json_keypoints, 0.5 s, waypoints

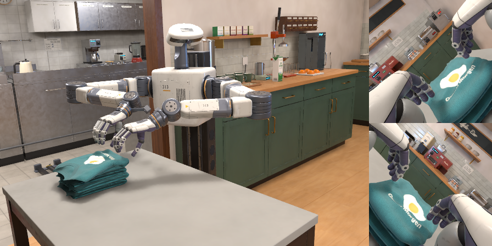R 546 -81 922, 43 -8 -90, 90 -4 43, 46, tips 15 16 124, 21 77 125, 4 77 125, -13 77 121, -27 80 110. L 605 55 923, 35 -26 -90, -64 64 -43, 45, tips 15 -16 124, 21 -77 126, 4 -77 125, -13 -77 121, -28 -79 109. Base. Camera 1559 809 1313, -86 -46 -24, -46 89 -4
{"right": {"points": [494.8, -71.3, 1030.1, 516.7, -79.6, 908.0, 575.8, -82.3, 936.4], "thumb": [15.0, 16.4, 124.3], "index": [20.8, 76.7, 124.9], "middle": [4.2, 77.2, 125.3], "ring": [-12.9, 77.2, 121.5], "little": [-27.2, 79.7, 109.6]}, "left": {"points": [563.5, 85.9, 1031.2, 584.4, 75.4, 909.0, 626.1, 33.9, 937.1], "thumb": [15.1, -16.5, 124.1], "index": [20.8, -76.7, 125.7], "middle": [3.8, -76.6, 124.9], "ring": [-12.6, -77.3, 121.4], "little": [-27.6, -79.2, 109.0]}, "base": [0.0, 0.0, 0.000]}

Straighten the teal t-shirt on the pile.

{"right": {"points": [571.6, -185.2, 1034.5, 557.7, -171.8, 911.6, 621.2, -187.5, 920.4], "thumb": [14.9, 15.7, 124.4], "index": [20.8, 76.5, 124.9], "ring": [-12.8, 77.2, 121.5], "little": [-27.1, 79.7, 109.6]}, "left": {"points": [700.0, 107.0, 1033.9, 681.1, 108.3, 910.9, 735.1, 72.1, 919.7], "thumb": [15.1, -16.3, 123.9], "index": [20.8, -76.7, 125.2], "middle": [3.8, -76.5, 124.9], "ring": [-12.6, -76.7, 121.3], "little": [-27.1, -79.9, 109.7]}}
